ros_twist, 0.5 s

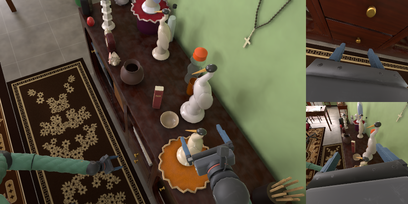R 524 -437 1233, 81 45 -37, 55 -80 24, 110. L 574 -80 283, 56 -60 -58, -71 -70 3, 69. Camera 200 -327 1937, 48 9 -87, 31 -95 7

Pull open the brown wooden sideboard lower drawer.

right_twist: {linear: {x: -0.001, y: -0.001, z: 0.000}, angular: {x: 0.00, y: 0.00, z: 0.00}}
right_gripper: {position: 0.110}
left_twist: {linear: {x: 0.076, y: -0.121, z: -0.159}, angular: {x: 0.07, y: 0.00, z: 0.02}}
left_gripper: {position: 0.054}
